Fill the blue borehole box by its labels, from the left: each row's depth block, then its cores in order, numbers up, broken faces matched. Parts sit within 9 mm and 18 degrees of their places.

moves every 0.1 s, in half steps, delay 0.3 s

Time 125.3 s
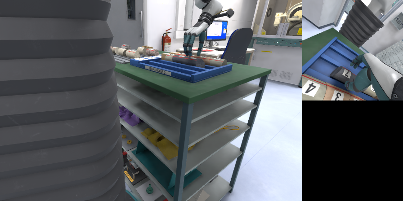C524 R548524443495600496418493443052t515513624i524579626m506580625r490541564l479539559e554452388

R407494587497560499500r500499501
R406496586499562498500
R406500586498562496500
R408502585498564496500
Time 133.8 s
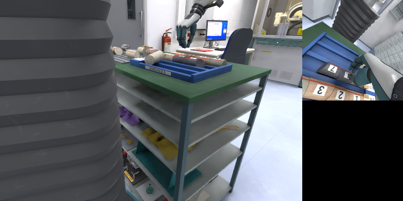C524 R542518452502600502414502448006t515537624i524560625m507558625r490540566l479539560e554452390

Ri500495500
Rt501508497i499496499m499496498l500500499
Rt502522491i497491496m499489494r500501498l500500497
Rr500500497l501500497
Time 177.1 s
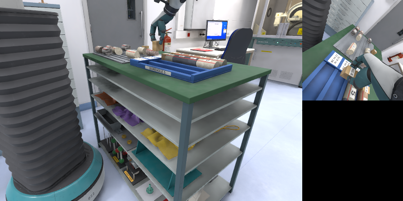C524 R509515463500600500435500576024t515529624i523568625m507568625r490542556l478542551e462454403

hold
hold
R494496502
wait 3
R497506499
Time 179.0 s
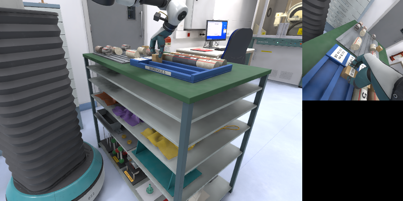C524 R508532464500600500436500577024t515529624i524568625m505568625r490543556l478542551e458467410

R496496500
hold
hold
Rt501517495i499491498m500492497
Rt501500500i500499500m500499500
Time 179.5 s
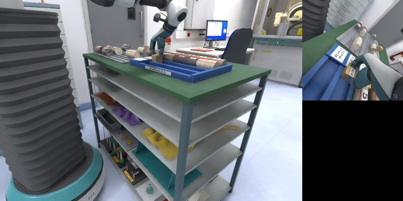C524 R508532464500600500436500577024t515529624i524568625m505568625r490543556l478542551e458468411

Rt500498500i500502500m500502500
Rt500497500i500504500m500504500
Rt500489500i500511500m500511500r500499502l500499501
Rt500482500i500515500m500515500r500500504l501497503
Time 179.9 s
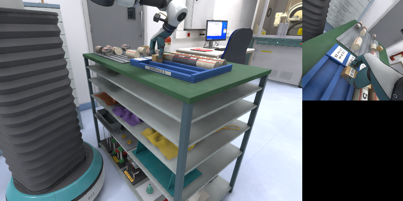C524 R508532464500600500436500577027t515526624i524568625m505568625r490543556l478542551e458468411

Rt500487500i499510500m501509500r500499504l501498505
Rt500494500i499504500r500497504
Rr500498504l500500502
Rr500499505l500501503
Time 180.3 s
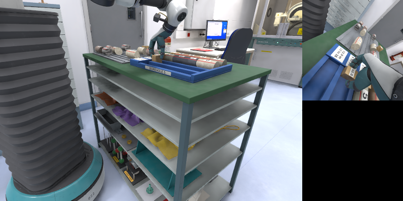C524 R508532464500600500436500577054t515513624i524582625m505582625r490543559l478539553e458468411

Rt500501500
R497494499l500500502
Rl500500501
hold
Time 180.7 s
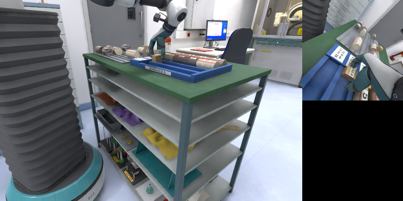C524 R508532464500600500436500577058t515510624i523583625m506583625r490540565l478540557e458468411

R496488502l501500501
R496476502
R496456510500504500500
R495440530499512498500
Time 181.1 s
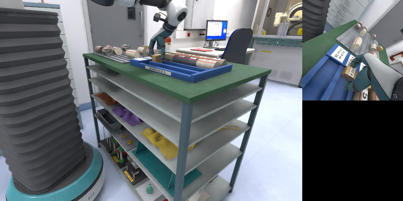C524 R508532464500600500436500577057t515511624i523583625m506583625r490540566l478540559e458467410

R491440560497522499500l500499500
R487454592497534499500
R481474614497542499500
R479488624497548499500
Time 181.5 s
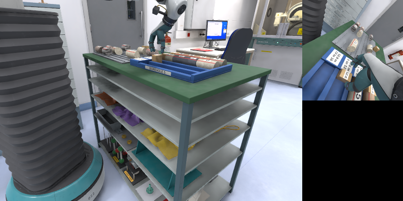C524 R508524467500600499439501579057t515511624i523583625m506583625r490540566l479540559e459464408

R474498624495554498500
R469502622495560498500
R465504617497564497500
R464502615498568496500
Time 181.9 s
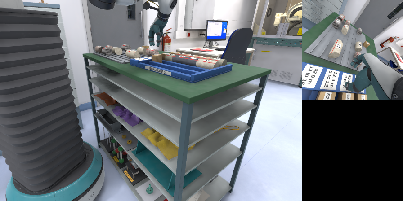C524 R505520488500600497464503593057t515511624i523583625m506583625r490540566l479539559e458469414

R465498611499572498500
R464496604497574499500
R464498598496576502500
R459502593496576502500
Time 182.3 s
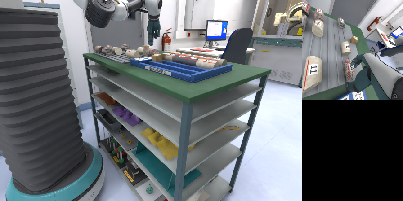C524 R499521511499600494506506600057t515511624i523583625m506583625r490540566l479539559e449484429

R455504584496574502500
R453506574496564500500
R459504557497550499500
R467502540497534499500
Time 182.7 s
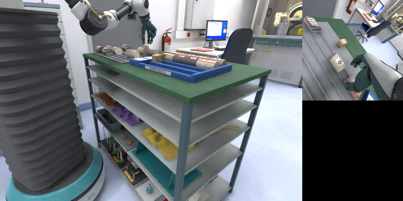C524 R492521530495600495553507585057t515511624i523583625m506583625r490540566l479539559e434494452

R479498522499520498500
R489498509
hold
hold
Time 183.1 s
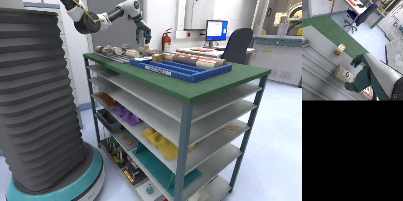C524 R485521541493600495576509564057t515511624i523583625m506583625r490540566l479539559e421494467

hold
R496508500
R496520500
R497536499
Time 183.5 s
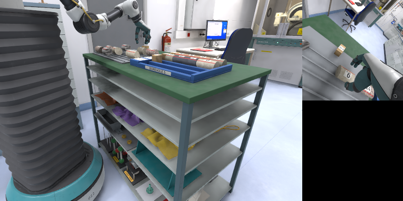C524 R484522541493600495578508563057t515511624i523583625m506583625r490540566l479539559e420494469

R497544499
R497544499
R497534499
R497522499
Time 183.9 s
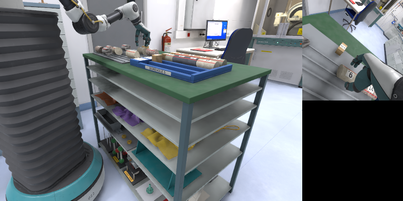C524 R484527541493600495577508563057t515511624i523583625m506583625r490540566l479539559e419495469

R497512499
R497504499
hold
hold
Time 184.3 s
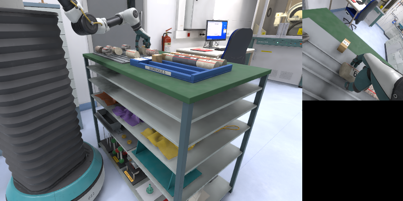C524 R484534541493600495577508563057t515511624i523583625m506583625r490540566l479539559e418496467

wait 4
R499496498
hold
hold
hold
Rt500505500i500495500m500495500
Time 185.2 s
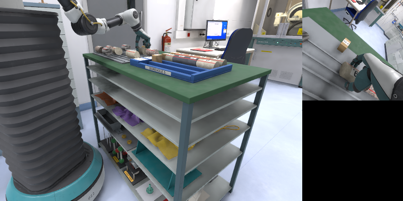C524 R484534541493600495577508563057t515511624i523583625m506583625r490540566l479539559e418496467

hold
Rt500505500i500495500m500495500
Rt500504500i500495500m500496500
Rt500504500i500495500m500496500
Rt500501500i500499500m500500501
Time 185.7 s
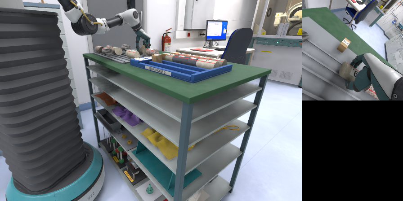C524 R484534541493600495577508563049t515515624i523579625m506578625r490540566l479539559e418496467

Rt501513498i500494499m500495499r500500499l500501499
Rt502527493i499488497m500488496r500500497l501500498
R497494499t503535489i498483496m499483494l501500497
R497480499r500500497l501500497
R499462498500498500500t503535489i498480496m499481494r500500497
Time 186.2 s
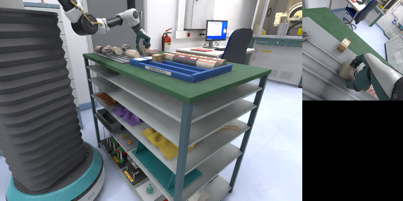C524 R484534541493600495577508563045t515517625i524576626m506577626r490540566l479539559e418496467

R500432496500496500500t502534489i499480496r500500497l500500498
R504408490500490500500r500500497l500500498
R517406469500468500500
R527424445499442503500r500501497l500501498
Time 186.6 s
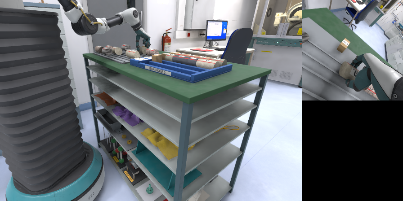C524 R484532541493600495577509563042t516519624i523576625m506576625r490540562l479539556e418496467

R530454428498426501500
R526472424498420501500
R519488422498420501500t503534489m500484495r499501499l500501499
R512496421498420501500
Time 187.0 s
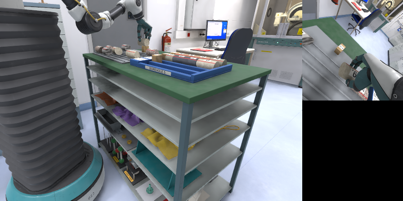C524 R487517536494600493564509577040t515520624i524574625m505574625r491540559l479540553e427494463

R509500414500420500500
R508502405501420502500r500501499l500501499
R507502395499420503500
R508502386499420503500
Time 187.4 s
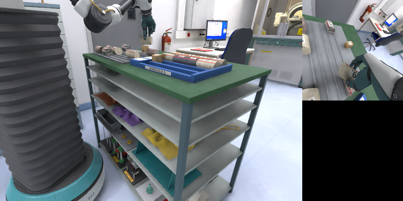C524 R492515521498599489517511598040t515520624i524574625m506574625r490541557l478541552e442489445

R509500379500420504500
R508496377502424504500
R508494377501426502500
R506496376501426502500
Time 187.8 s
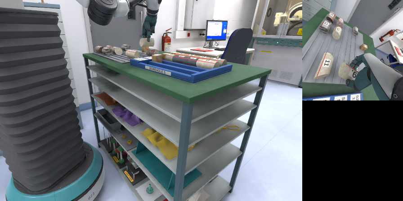C524 R494516502504599489465511593040t515520624i524574625m506574625r490542556l478542551e452480427

R506496376500428500500
R507498373500428500500
R510500374500428500500
R509502379501430502500
